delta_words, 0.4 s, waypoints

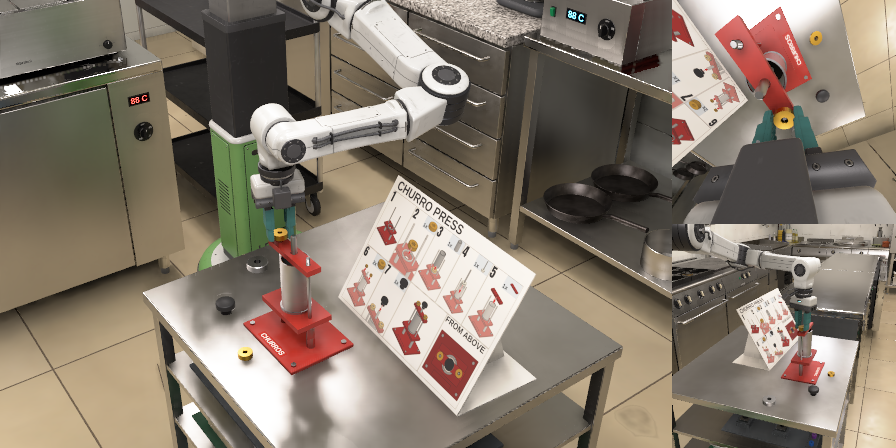R -119 899 1407, 0 100 0, -96 0 -27, 28. Base. Camera 1949, -1 53 85, 100 1 0

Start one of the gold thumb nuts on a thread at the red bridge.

R down 1 cw 48 close 28 B500500500
